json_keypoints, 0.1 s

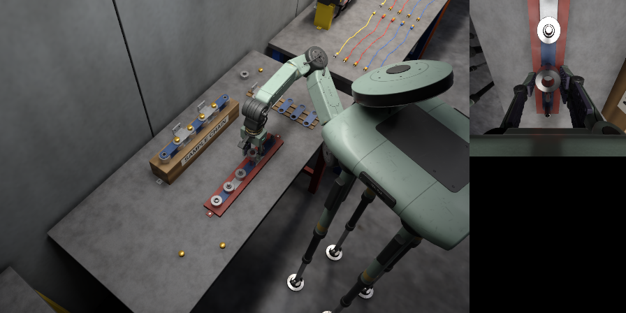R 446 240 96, 0 0 -100, 95 30 0, 42. Base. Camera -203 782 1259, 47 -33 -81, -58 -82 0
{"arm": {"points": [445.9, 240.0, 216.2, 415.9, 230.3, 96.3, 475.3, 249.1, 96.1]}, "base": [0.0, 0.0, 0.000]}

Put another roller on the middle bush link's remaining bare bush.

{"arm": {"points": [446.5, 240.7, 212.7, 421.0, 232.5, 92.8, 471.4, 248.5, 92.7]}, "base": [0.0, 0.1, 0.000]}
